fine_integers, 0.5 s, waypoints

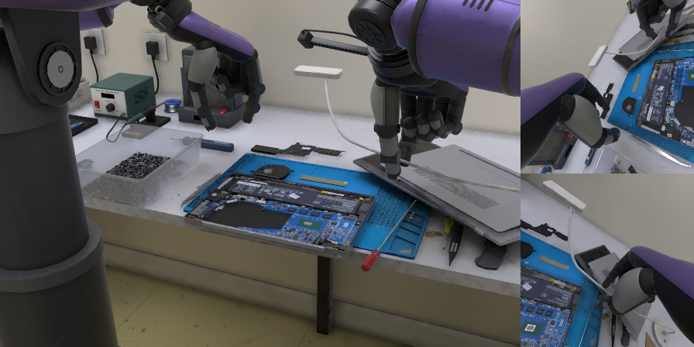R 630 -257 121, 0 0 -100, 98 -21 0, 11, tips 26 57 218, 30 111 219, 9 76 130, -17 70 116, -37 69 105. L 698 131 135, 0 0 -100, -76 65 0, 36, tips 26 -38 217, 26 -125 219, 11 -76 130, -17 -70 115, -37 -68 104. Camera -357 -435 577, 81 38 -44, 41 -91 -3
62969,-25685,12111,24452,19665,-28,1073,2602,5660,21756,2969,11129,21949,850,7577,12989,-1713,7038,11590,-3742,6869,10470,69830,13149,13469,-13127,28527,-5,3602,2643,-3847,21715,2645,-12491,21914,1078,-7646,12982,-1718,-7032,11524,-3676,-6812,10430

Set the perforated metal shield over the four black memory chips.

62968,-25687,12108,24453,19664,-28,76,2626,6429,21757,3213,10468,21969,650,7577,12989,-1723,6995,11514,-3701,6875,10479,69836,13152,13466,-13128,28526,-5,3598,2648,-3846,21721,2593,-12480,21909,1064,-7670,12996,-1727,-7042,11494,-3665,-6810,10422
